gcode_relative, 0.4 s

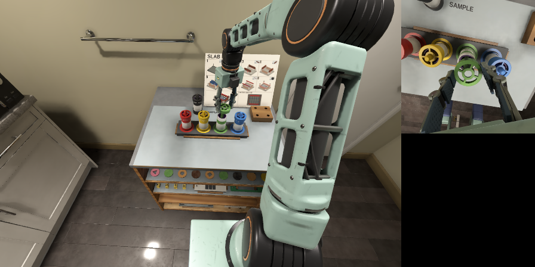R 570 36 193, -1 0 -100, 42 -91 0, 55. Base. Camera -3 137 686, 64 1 -77, 2 -100 0

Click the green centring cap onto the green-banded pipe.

G91 G1 X4.0 Y4.8 Z-5.5 A0.0 B0.0 C0.0 S44.7
